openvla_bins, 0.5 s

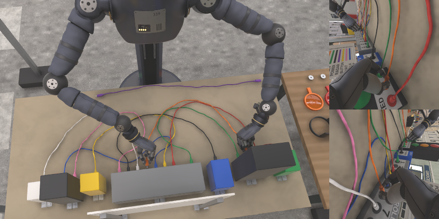R -81 235 1224, -2 95 32, 98 -4 19, 2, tips 13 36 124, 16 60 125, 7 45 62, -10 44 55, -22 42 50. L 381 184 1258, 18 92 34, 98 -18 -5, 2, tips 16 -35 124, 16 -59 125, 6 -45 63, -10 -43 56, -22 -42 51. Base. Camera 1274, 2 -39 -92

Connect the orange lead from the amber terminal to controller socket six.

128 128 128 128 128 128 0 128 128 128 128 129 129 128 128 128 128 128 128 128 128 128 128 129 128 128 128 128 0 127 129 128 129 129 128 128 128 128 128 128 128 128 128 128 128 128 128
